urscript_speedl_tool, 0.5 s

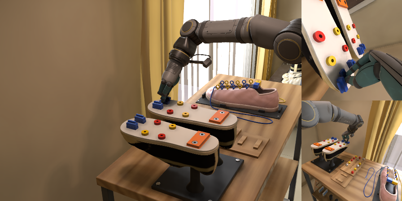R 13 438 959, -32 94 12, -46 -4 -89, 0, tips 10 33 104, 14 45 104, 6 38 53. Base. Camera 612, -2 42 91, 100 6 0

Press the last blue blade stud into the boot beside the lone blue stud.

speedl(in_tool([-0.014, 0.006, -0.044, 0.00, 0.00, 0.00]), a=5)
rq_move(255)
set_thumb([0.000, 0.000, 0.000])
set_index([0.000, 0.000, 0.000])
set_middle([0.000, 0.000, 0.000])
set_base([0.000, 0.000, 0.000])
